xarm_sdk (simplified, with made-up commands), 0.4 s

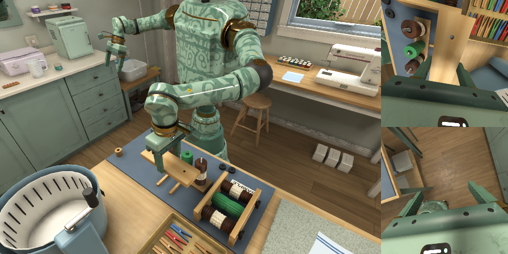R 434 -270 220, 43 8 -90, 19 -98 0, 110. L 529 446 184, 0 1 -100, 97 26 0, 60. Base. Camera 728 828 650, -46 -64 -62, -81 59 0
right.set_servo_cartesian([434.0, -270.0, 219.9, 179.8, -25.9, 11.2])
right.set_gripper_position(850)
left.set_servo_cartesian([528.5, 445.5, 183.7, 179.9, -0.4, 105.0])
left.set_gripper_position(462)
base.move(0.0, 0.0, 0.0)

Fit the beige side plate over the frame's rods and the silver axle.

right.set_servo_cartesian([433.9, -270.2, 220.0, 179.8, -25.9, 11.2])
left.set_servo_cartesian([482.7, 426.9, 184.2, 179.8, -0.4, 105.0])
left.set_gripper_position(382)
base.move(-0.1, 0.2, 0.0)
